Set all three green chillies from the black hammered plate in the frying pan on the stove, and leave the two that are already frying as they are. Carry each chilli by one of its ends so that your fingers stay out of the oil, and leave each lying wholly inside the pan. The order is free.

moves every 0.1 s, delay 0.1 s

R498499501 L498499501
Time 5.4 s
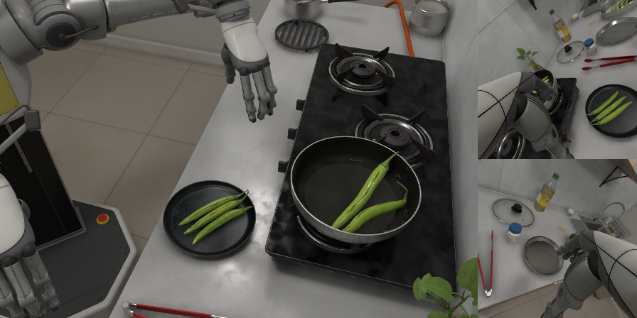C548 R432638329500600500548500412103t509490633i525612635m507613635r489613631e335595330 L502642426500600500452500588104t509510633i525388635m506387635r489387631e481638523

Li499500500m500502500
Li497500500m499521498r499511501
Li494500500m499547484r499545493
Li493500500m500557458r500562468
Lm501539455r501551444
Lm501515470r502522452
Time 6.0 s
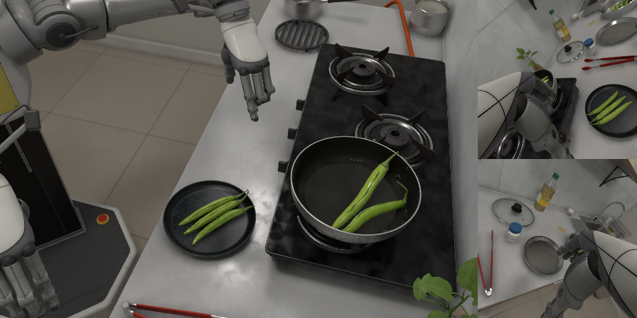C548 R432638329500600500548500412103t509490633i525612635m507613635r489613631e335595330 L502642426500600500452500588077t509510633i518388634m505446604r487446609e481638523

Lm501503488
Lm500501493r500499492
L499499500t500498501i499501500m500500495
L493505495t501494501i500504501
L485515487500498500500t502491500i500506500
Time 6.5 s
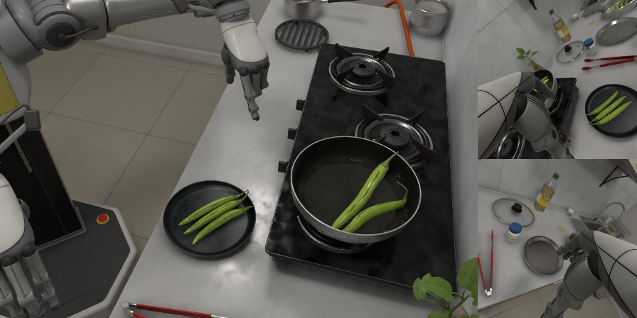C548 R432638330500600500548500412103t509490633i525612635m507613635r489613631e335595330 L502642426500600500452500588070t509509633i516392635m506453581r489456571e481638523

R498499500 L476524480500497500500t502490500i500507499
L470531474500496500500i500507499
L467535472499496499500t501495499i500507499
L467536471499496499500t501493499i500509496
L472530476499496500500t502491496i500510493
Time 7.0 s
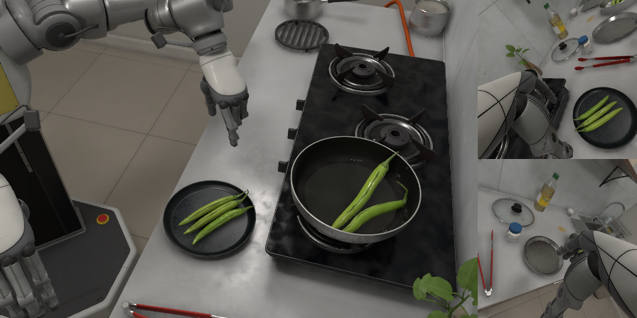C548 R432638329500600500548500412103t509490633i525612635m507613635r489613631e335595330 L489657414500600501447500585051t511496634i516405635m506453580r489456571e483633519

L482520484499496500500t502490492i500510490e504466493
L487514489498497500500t502491490i500509492e494426497
L487514490t502491493i500509496e488406490
L484514489499499500500t502490496i501509499
L483518486499498500500i501505500e489431462
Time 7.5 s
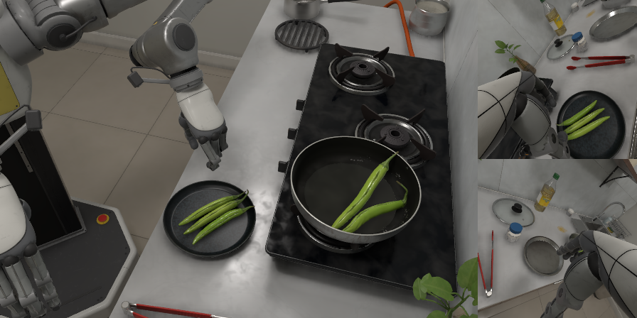C548 R432638330500600500548500412103t509490633i525612635m507613635r489613631e335595330 L481668406501600501442500582026t515480623i517422624m506453580r489456571e481599513

R500500499 L480527481499497500500t501495500i501505500e490437443
L478535480499498501500t500497500i500504500
R499499501 L481535485499499502500t501495500
L488526493
L494512498t500499500i501503499
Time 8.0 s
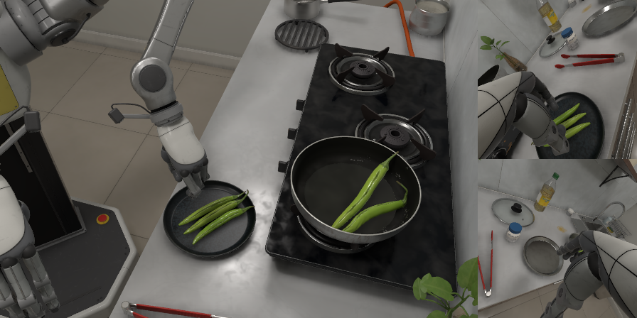C548 R432638329500600500548500412103t509490633i525612635m507613635r489613631e335595330 L472683398500600501439499579014t516471622i518428624m506453580r489456571e479581488

Lt500495498i501508497m500500498r500500498
Lt500499500i500501500m500500501r500501500
Li499498501m500500501
Lr500500501
hold
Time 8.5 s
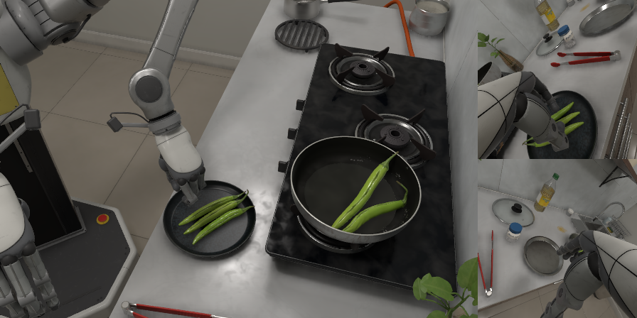C548 R432638329500600500548500412103t509490633i525612635m507613635r489613631e335595330 L472685397500600500439500579011t517469622i518430623m507453580r489457571e479582487

L499498501
hold
hold
hold
L500509501500501499500
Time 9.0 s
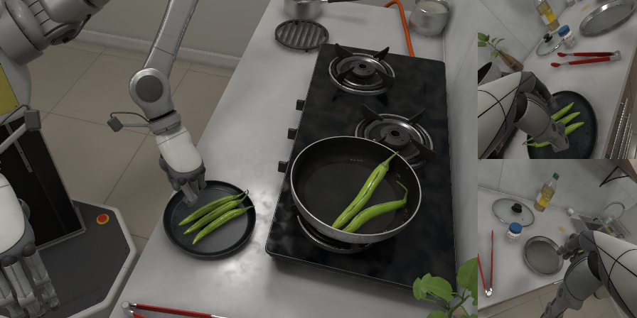C548 R432638330500600500548500412103t509490633i525612635m507613635r489613631e335595330 L472684398500600500439500579011t516469622i518430623m507453580r489456571e479582487

L502520502500503499500
L503529504500504500500
L503530504500504500500e506509483
L501526503e504506479
L499521502e503504481
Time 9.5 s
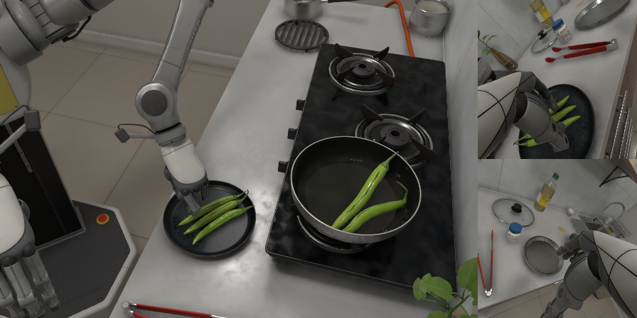C548 R432638330500600500548500412103t509490633i525612635m507613635r489613631e335595330 L474696399501600500443500582011t516469622i518430623m507453580r489456571e482586480

L498515501499502500500e502505486
L498511502499503500500e502505491
L498508504498506499500e502505497
L496506505496508498500e503507502
L496505505496509498500e503509505
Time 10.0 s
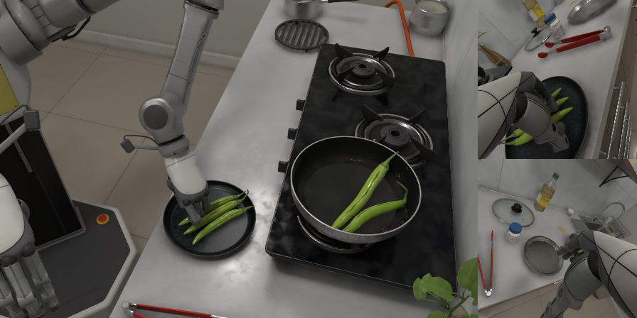C548 R432638329500600500548500412103t509490633i525612635m507613635r489613631e335595330 L473704399502600498449502586011t516469622i518430623m507453580r489456571e483589477

L497504504497508498500e503509505
L498502502498505499500
L498500501
hold
hold
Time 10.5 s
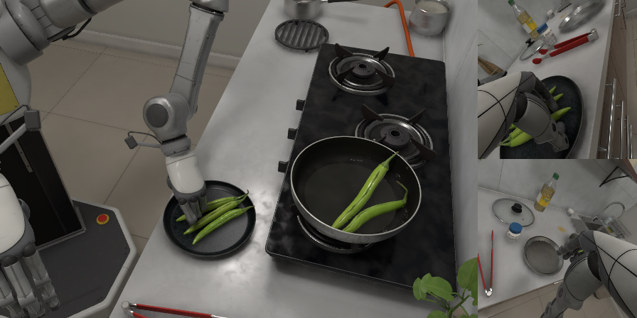C548 R432638329500600500548500412103t509490633i525612635m507613635r489613631e335595330 L472705400503600494457507590011t516469622i518430624m507453580r489456571e484591480

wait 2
Lt500497500i500503500
Lt501496500i501505500
Lt501496500
Lt501496500i501505500
Lt500496500i500505500
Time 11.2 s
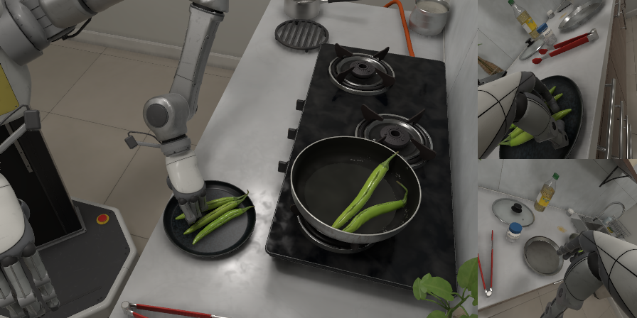C548 R432638329500600500548500412103t509490633i525612635m507613635r489613631e335595330 L472705400503600494457507590004t517465622i519435624m507453580r489456571e484591480

Lt501496500i500505500
Lt500496500i500505500
Lt500499500i500502499
Lt500495498i501506496m500500498r500500498
Lt501491496i502510494m500500496r500500497
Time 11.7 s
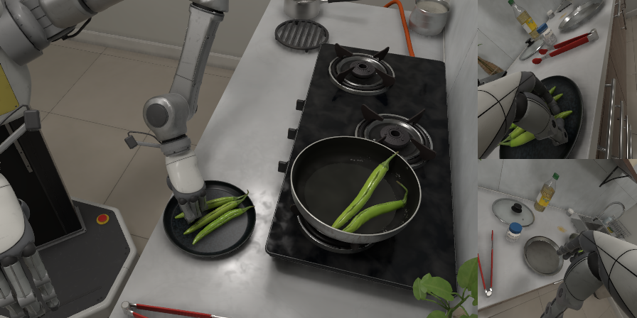C548 R432638329500600500548500412103t509490633i525612635m507613635r489613631e335595330 L472705400503600494457507590000t518462622i519438624m507453580r489456570e484591480

L499495500t501489496i502511495r500500497
L499488500t501489496m500500497r500500497e495488498
L499477500t501489496m500500497r500500497e491479502
L501465499500499500500t501488496m500500497r500499497e488474511
L504455499500497501500t501488496m500500497r500499497e485471521
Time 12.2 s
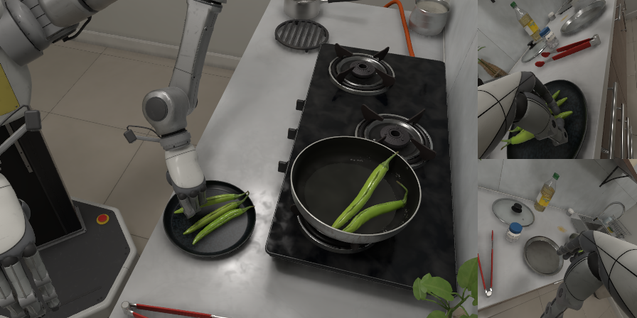C548 R432638329500600500548500412103t509490633i525612635m507613635r489613631e335595330 L473697400503600494457507590000t518462622i519440623m507453574r489456565e481584483

L507448498500496501500t501488495m500500497r500499497e480468522
L509444497500495500500t501489495m500500497r500499497e473460516
L510443496500495500500t501489495m500500497e465453507
L513443495501495500500t501489495m500499498r500499498e459450500
L518444494501495500500t501489495m500499498r500499499e456452494
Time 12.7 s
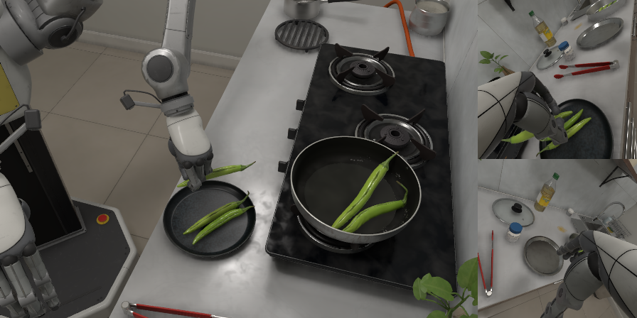C548 R432638329500600500548500412103t509490633i525612635m507613635r489613631e335595330 L478670398501600493450507586000t518461622i519440623m507453569r489454561e466564491

L525451492500494501500t501489495m500499499r500499499e459460487
L532459490500493501500t501489495m500499499e472474485
L539467487500492501500t501489496e488489486
L545474484500489501500t501489496e501499484
L548481484500486502500t501489496e509505480
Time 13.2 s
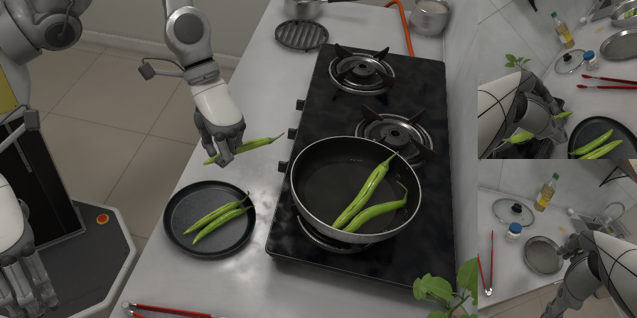C548 R432638330500600500548500412103t509490633i525612635m507613635r489613631e335595330 L496651392499600493438505579000t518461622i519440623m507451568r489453560e454553486

L551487483500484502500t501489495e515510476
L551491483500485502500t501489495e524518478
L552496483500486502500t501489495e532528482
L553498483499486501500t501488496e534533483
L554501484499486501500t501488496e532535478
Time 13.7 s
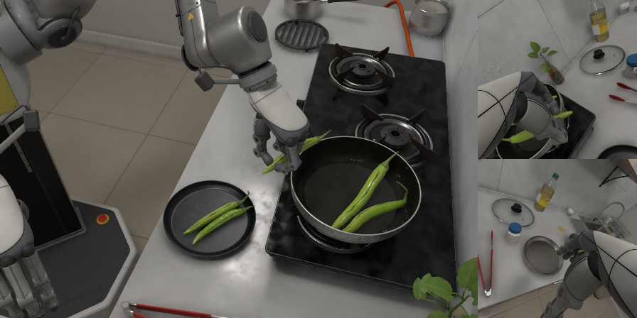C548 R432638329500600500548500412103t509490633i525612635m507613635r489613631e335595330 L523647383495600492421501561000t518461622i519440623m507451568r489453560e465562476

L550501485500488501500t501489495e527534475
L541502488500490501500t501489495i502509495e521530476
L529501491499492500500t501489495e512521479
L514500497t501489496
Lt501489496
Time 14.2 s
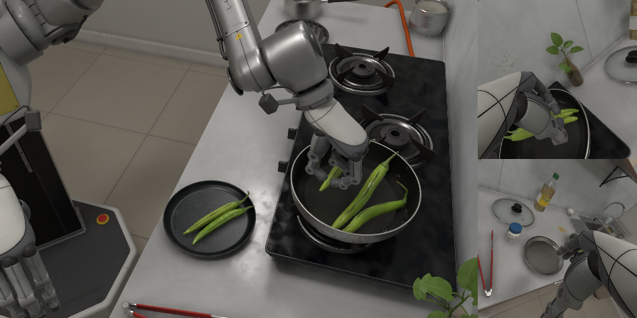C548 R432638329500600500548500412103t509490633i525612635m507613635r489613631e335595330 L541648377494599490412499548000t518461622i520439623m507451568r489453560e474574467

Lt501489496i501509496
Lt501489496
Lt501489496
Lt501489495
Lt501489495
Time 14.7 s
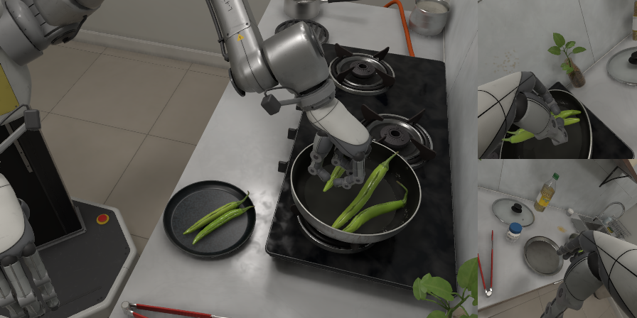C548 R432638329500600500548500412103t509490633i525612635m507613635r489613631e335595330 L541648377495599490412500548000t518461622i519439623m507451568r489453560e474574468

L497499501t501489495
Lt501489495
Lt501489495
Lt501489496
L499500501t501489496
L501511502499500501500t501489495
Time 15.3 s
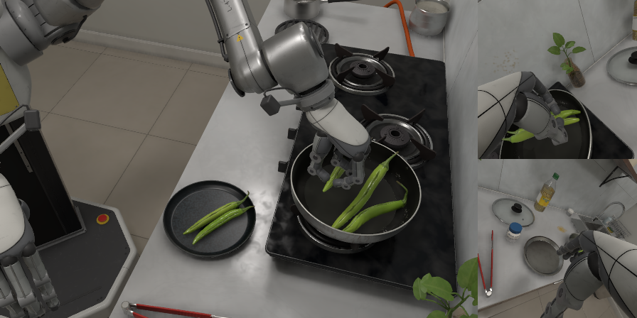C548 R432638329500600500548500412103t509490633i525612635m507613635r489613631e335595330 L541648377495599490412500548000t518461622i519439623m507451568r489453560e474574468

L504525503498501501500t501489495
L505534503498501501500t501489495
L503535502t501489496
L499529501t501489495
L498522502t501488495
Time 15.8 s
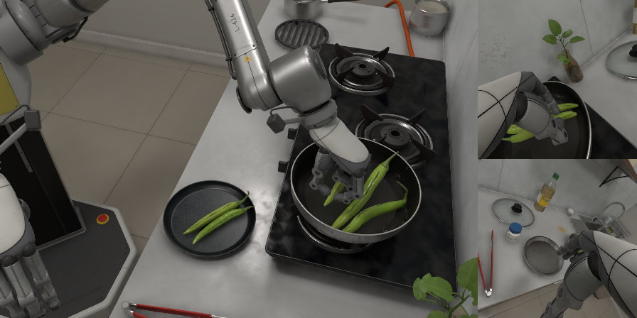C548 R432638329500600500548500412103t509490633i525612635m507613635r489613631e335595330 L544663378493599489413499549000t518461622i519439623m507451568r489453560e477579464

L497515502t501488495
L498510501t501489495
L498505501t501489495
Lt501488495
Lt501488495
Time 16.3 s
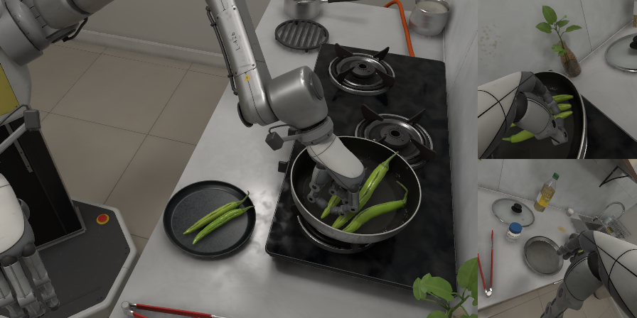C548 R432638329500600500548500412103t509490633i525612635m507613635r489613631e335595330 L543669378493599488413500549000t518461622i519439623m507451568r489453560e477580463

Lt501488495
Lt501488495
Lt501488495
L498498501t501488495
L498497501t501488495
Lt501488495
Lt501488495
Lt501488495
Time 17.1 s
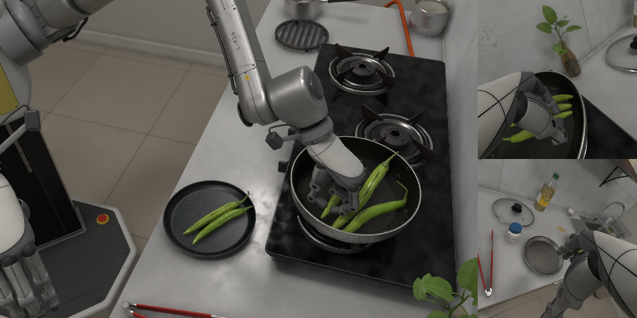C548 R432638329500600500548500412103t509490633i525612635m507613635r489613631e335595330 L543669378493599488413500548000t518461622i519439623m507451568r489453560e477580463

Lt501488495
Lt501493497i501505498
Lt500499500i500501500
Lt500501500i500499500
hold
Lt500501500i500499500
Lt500503500i500496500m500501502r500501502
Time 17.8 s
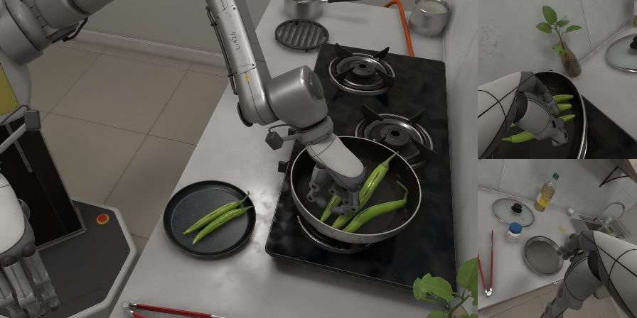C548 R432638329500600500548500412103t509490633i525612635m507613635r489613631e335595330 L543669378493599488413500548001t518462622i519438624m507451568r489453560e477580463

Lt499506500i499493500m500501506r500501505
Lt499506500i499493500m500500506r500501506
Lm500500507r500501506
Lm500500506r500501505
L498495501m500501505r500502504
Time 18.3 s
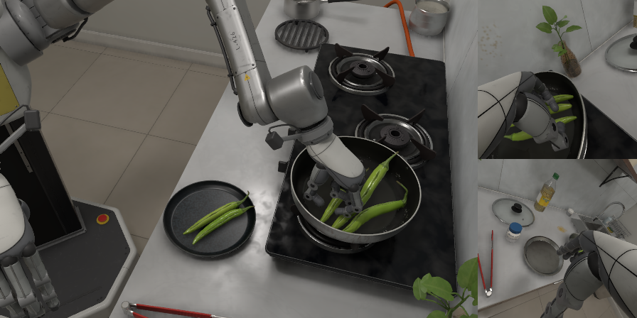C548 R432638329500600500548500412103t509490633i525612635m507613635r489613631e335595330 L543669378493599488413500548011t516469622i518430624m507453577r489455568e477580463

L499486501m500500502
L499473502m500500501
L498459502500501499500m500500501r500500501
L490455502501503499500
L472462505502505499500
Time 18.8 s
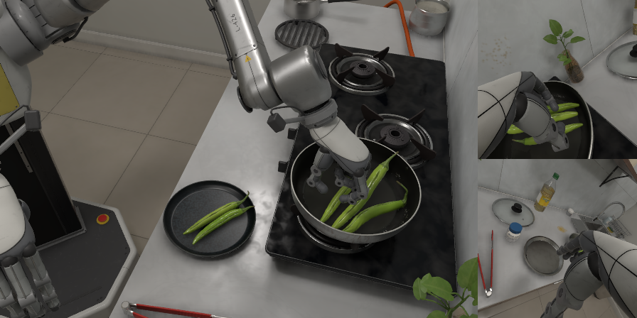C548 R432638329500600500548500412103t509490633i525612635m507613635r489613631e335595330 L543655378494599488413501550011t516469622i518430624m507453580r489457571e476576468

L456474508503507499500e498492531
L446486510503509498500e501499536
L444494512503511498500e501502533
L442500512503511498500e500503527
L442505512504510498500e501504522
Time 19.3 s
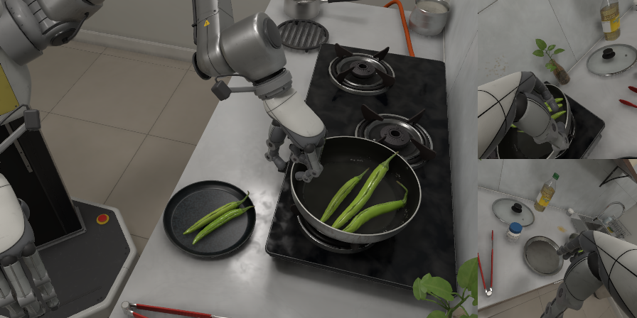C548 R432638330500600500548500412103t509490633i525612635m507613635r489613631e335595330 L518648383497600493422502563011t516469622i518430624m507453580r489457571e475575487

L443513511504510499500
L446520511503510499500
L450528511502508500500
L454534510502505500500
L458540509502503500500
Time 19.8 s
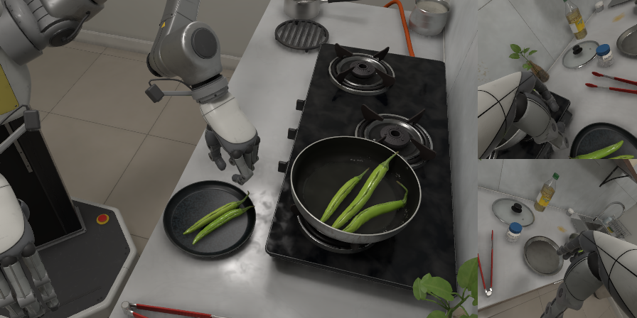C548 R432638330500600500548500412103t509490633i525612635m507613635r489613631e335595330 L493659388500600498432501573011t516469622i518430624m507453580r489457571e477579493

L461543508501503500500
L465545508501503500500
L470544507501503501500
L476537506500503501500
L483526504
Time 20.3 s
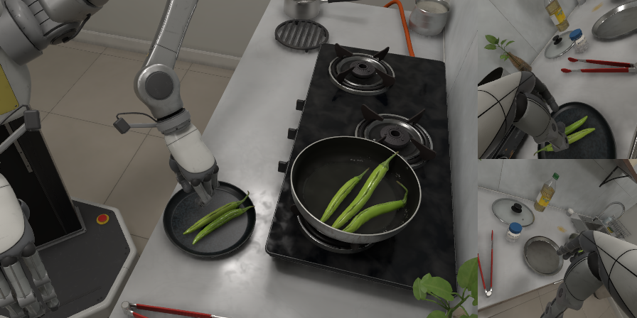C548 R432638329500600500548500412103t509490633i525612635m507613635r489613631e335595330 L477681392500600500435500576011t516469622i518430624m507453580r489457571e480582484

L491513503500501500500
hold
hold
hold
hold
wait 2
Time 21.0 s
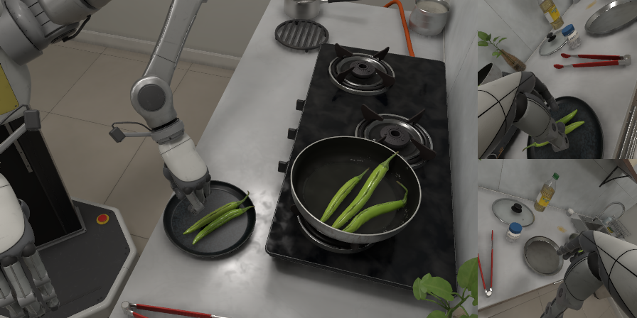C548 R432638329500600500548500412103t509490633i525612635m507613635r489613631e335595330 L475684392500600500436500577011t516469622i518430624m507453580r489457571e480583482

L499499500
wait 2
L501509501500501500500
L502520502500503500500e503505488
L503529504500504500500e503507484
L503530504500504500500e503508482
L502527503e503508481
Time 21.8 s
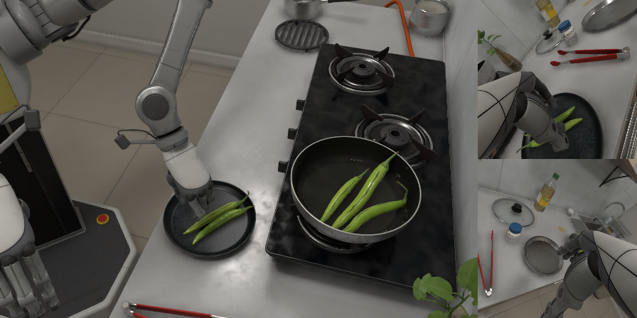C548 R432638329500600500548500412103t509490633i525612635m507613635r489613631e335595330 L476693393500600501439500579011t516469622i518430624m507453580r489457571e481586477

L500521502e503508483
L499515501499501500500e503508488
L498511502498503499500e503507494
L497508503497506498500e503507499
L496506504496508498500e502506500
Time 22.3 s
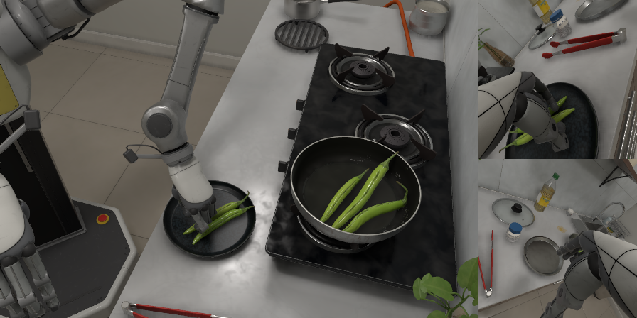C548 R432638329500600500548500412103t509490633i525612635m507613635r489613631e335595330 L477703394501600499442501582011t516469622i518430624m507453580r489457571e483589472

L496505504496508498500e501503499
L497504504497507498500e501501499
L498502503498505499500e500501498
hold
hold
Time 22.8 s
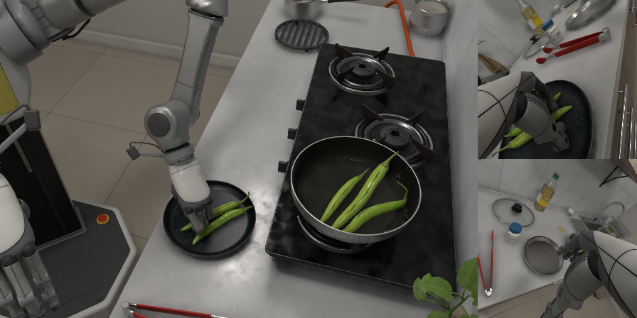C548 R432638329500600500548500412103t509490633i525612635m507613635r489613631e335595330 L476706395504600494452507588011t516469622i518430624m507453580r489457571e483590473

hold
Lt500497500i500504500
Lt501495500i501505500
Li501505500
Lt501495500i501505500
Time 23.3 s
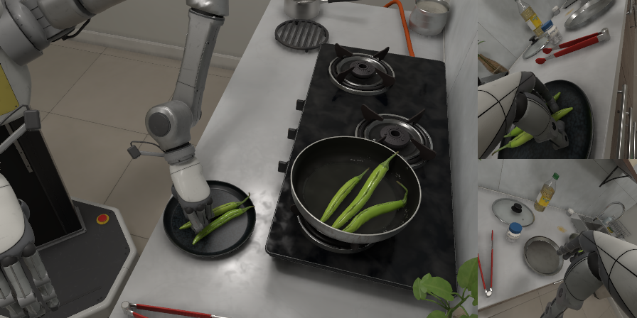C548 R432638329500600500548500412103t509490633i525612635m507613635r489613631e335595330 L476706395503600494452507588005t517465622i519434624m507453580r489457571e483590473

Lt501495500i500505500
Lt501495500i500505500
Lt500498499i500502498
Lt500495498i501507496m500500498r500500498
Lt501490496i502511494m500500496r500500497
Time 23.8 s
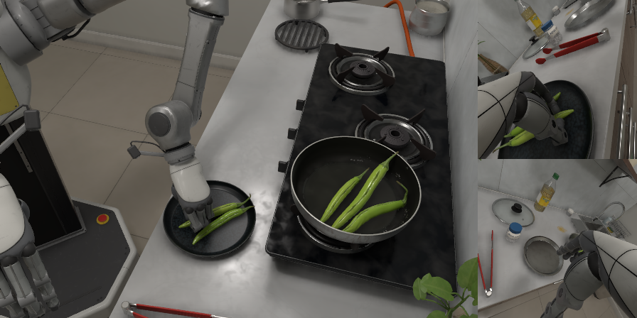C548 R432638329500600500548500412103t509490633i525612635m507613635r489613631e335595330 L476705395503600494452507588000t518462622i519438623m507453580r489457571e483590473

Lt501489496i502511495r500500497
L498495500t501488496m500500497r500500497
L498489500t501488496m500500497r500500497
L499480500t501488496m500500497r500500497
L501470500500499500500t501488495m500500497r500499497
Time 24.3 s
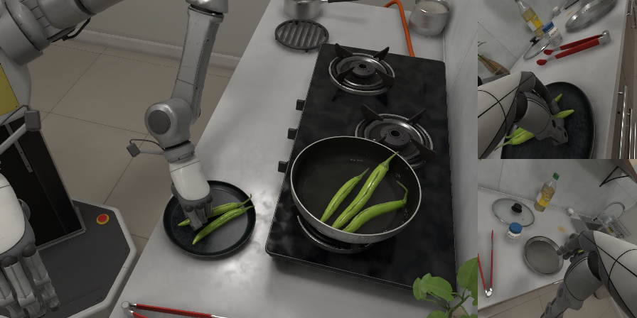C548 R432638329500600500548500412103t509490633i525612635m507613635r489613631e335595330 L476702395503600494452507588000t518461622i519439623m507453574r489457566e482587475

L503460500t501488495m500500497r500499497
L505452499501498500500t501489495m500500497r500499497
L507447499501497500500t501489495m500500497r500499497e476460513
L509446498501496500500t501489495m500499497e470456509
L511446498501496500500t501489496r500498499e464455504
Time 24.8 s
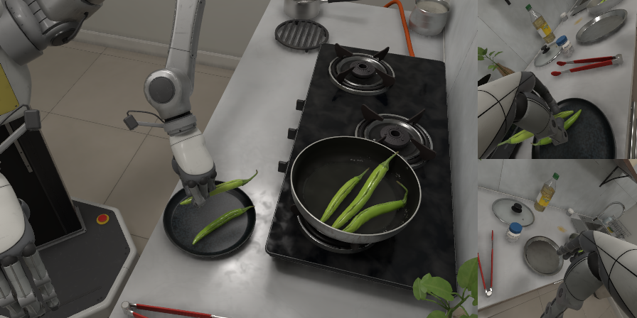C548 R432638329500600500548500412103t509490633i525612635m507613635r489613631e335595330 L479678394502600494449506586000t518461622i519439623m507453569r489455561e472571485

L514447498501496500500t501489496m500499499e462458501
L520450497500496500500t501489496e466465500
L528456495501496500500t501489495e471473494
L538464493501494500500t501488495e479481487
L544471492501491501500t501488495e491491484
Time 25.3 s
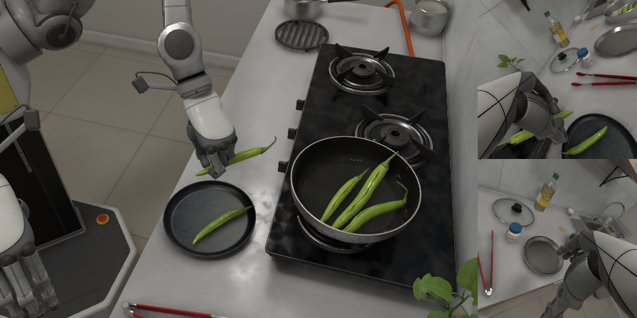C548 R432638330500600500548500412103t509490633i525612635m507613635r489613631e335595330 L492656392501600495442505582000t518461622i519439623m507452568r489453561e457555485

L547479491501488501500t501489496e502500483
L548486492501488501500t501489496e510507481
L550491492501488500500t501488496e518514482
L551495491501489500500t501488495e527524488
L552498491501490500500t501488495e533533491
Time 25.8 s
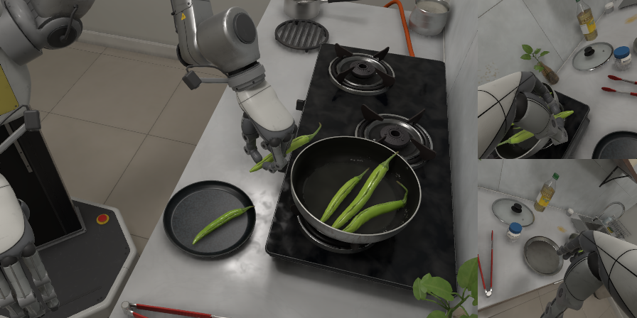C548 R432638329500600500548500412103t509490633i525612635m507613635r489613631e335595330 L517649387499600496427502569000t518461622i519439623m507452568r489453561e462559478

L552501492500490501500t500489495e533536490
L546501494500491500500t500489495e526531487
L537501495500492500500t500489495e519525485
L524500497500495499500t500488495e511517486
L511499500500497499500t500488495e505508491
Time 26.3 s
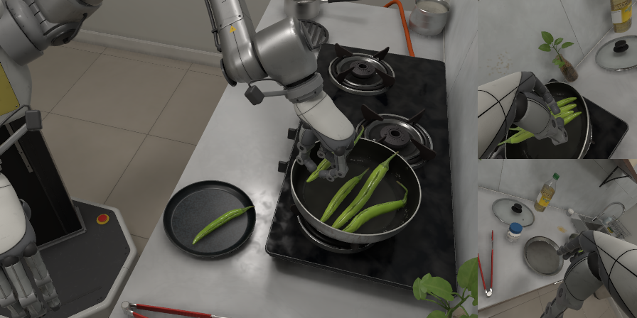C548 R432638329500600500548500412103t509490633i525612635m507613635r489613631e335595330 L539650384496600496419499558000t518461622i519439623m507452568r489453561e474572474

Lt500488495e502503494
L499498501t500488495
Lt500488495
L498506499498500500500t500488495i502510496e505508498
L497519497495499503500t500488495e511516501
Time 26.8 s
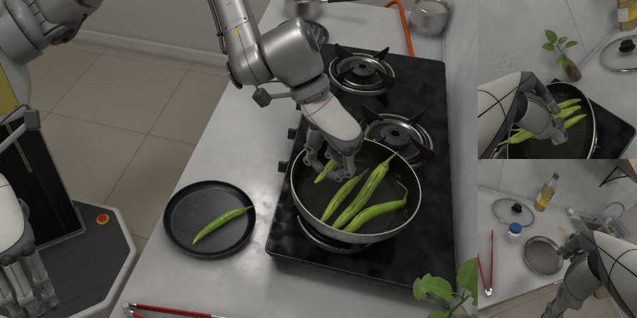C548 R432638329500600500548500412103t509490633i525612635m507613635r489613631e335595330 L540651383497600496418500558000t518461622i519439623m507452568r489453561e474573473

L497530497495499504500t500488495e511518498
L497532498t500488495
L497528500t500488495
L497521500t500488495
L497515501t500488495
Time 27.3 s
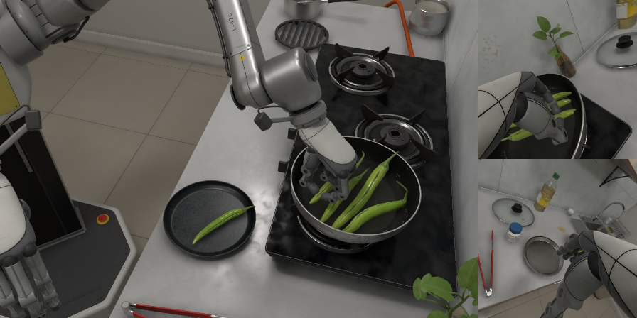C548 R432638329500600500548500412103t509490633i525612635m507613635r489613631e335595330 L539666382494599492418500557000t518461622i520439624m507452568r489453561e478579472

L498510501t500488495
L498506501t500488495
L499502501499500500500t500488495
Lt500488495
L498498501t500488495
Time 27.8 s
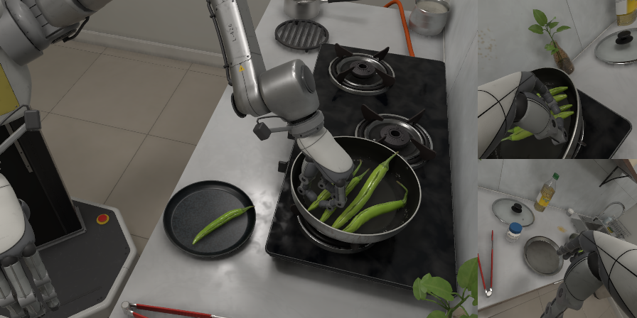C548 R432638329500600500548500412103t509490633i525612635m507613635r489613631e335595330 L539669382493599491418500557000t518461622i520439624m507452568r489453561e478580471

Lt500488495
Lt500494498i500505498
Lt500501500i500501500
Li500499500
hold
Lt500501500i500499500
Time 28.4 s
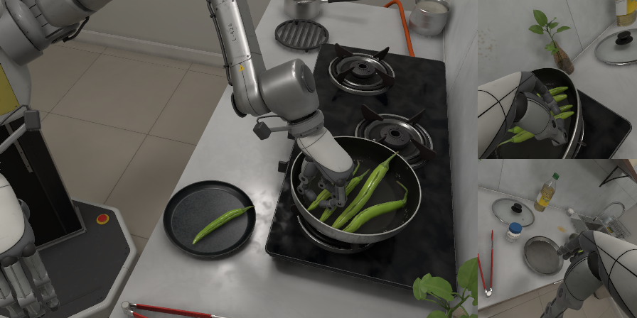C548 R432638329500600500548500412103t509490633i525612635m507613635r489613631e335595330 L539669382493599491418500557001t518462622i519438624m507452568r489453561e478580471

Lt500503500i500496500m500501503r500501503
Lt499506500i499493500m500501506r500502506
Lt499506500i499493500m500500506r500503507
Lm499500507r500501505
Lm499500506r500501504
